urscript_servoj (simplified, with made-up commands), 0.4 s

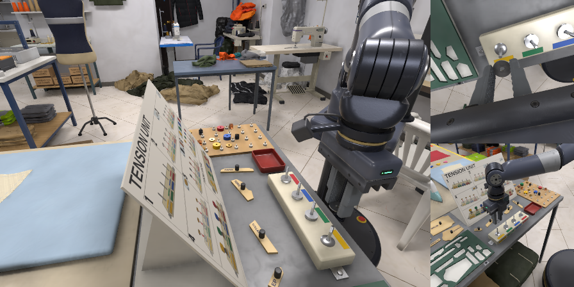R joints -13 57 42 0 80 51, 661 140 126, 0 0 -100, -62 -79 1, 24. Torso joints 520. Base. Camera 1023 185 419, -64 -58 -50, -66 75 -2
servoj([-0.2296, 1.0018, 0.7386, -0.0036, 1.4039, 0.8953])
rq_move(200)
set_torso([0.520])
set_base([0.000, 0.000, 0.0000])

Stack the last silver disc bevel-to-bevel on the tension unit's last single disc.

servoj([-0.2331, 1.0113, 0.7189, -0.0029, 1.4126, 0.8988])
rq_move(214)
set_base([0.000, 0.000, 0.0001])
